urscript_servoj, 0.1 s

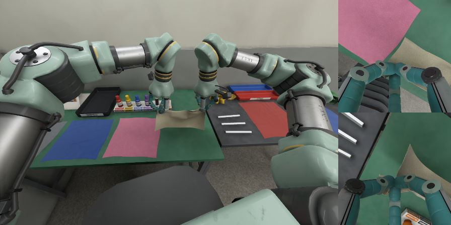R joints 101 52 -82 114 -135 142 111, 426 -297 170, -3 -14 -99, 23 96 -14, 0, tips 0 -8 143, 6 4 143, -6 4 142. L joints 109 -7 -95 73 -113 118 -4, 472 -99 173, 3 14 -99, 73 -68 -7, 0, tips 0 7 145, 6 -2 143, -9 -5 144. Torso joints 266. Base. Head -17 43. Camera 103 -31 506, 70 -21 -68, -30 -96 0
servoj([1.7652, 0.9134, -1.4382, 1.9895, -2.3534, 2.4769, 1.9366]) # right
rq_move(255) # right
set_thumb([0.000, -0.008, 0.143]) # right
set_index([0.006, 0.004, 0.143]) # right
set_middle([-0.006, 0.004, 0.142]) # right
servoj([1.9028, -0.1234, -1.6581, 1.2727, -1.9732, 2.0598, -0.0712]) # left
rq_move(255) # left
set_thumb([0.000, 0.007, 0.145]) # left
set_index([0.006, -0.002, 0.143]) # left
set_middle([-0.009, -0.005, 0.144]) # left
set_torso([0.266])
set_base([0.000, 0.000, 0.0000])
set_head([-0.3005, 0.7500])

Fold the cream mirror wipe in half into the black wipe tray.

servoj([1.7665, 0.9134, -1.4386, 1.9884, -2.3530, 2.4778, 1.9360]) # right
rq_move(227) # right
set_thumb([0.000, 0.010, 0.131]) # right
set_index([-0.017, -0.009, 0.123]) # right
set_middle([0.016, -0.009, 0.124]) # right
servoj([1.9025, -0.1255, -1.6580, 1.2705, -1.9729, 2.0599, -0.0718]) # left
set_thumb([0.000, -0.001, 0.140]) # left
set_index([-0.003, 0.001, 0.138]) # left
set_middle([0.002, 0.001, 0.138]) # left
set_base([0.017, 0.037, -0.0029])
set_head([-0.3016, 0.7498])
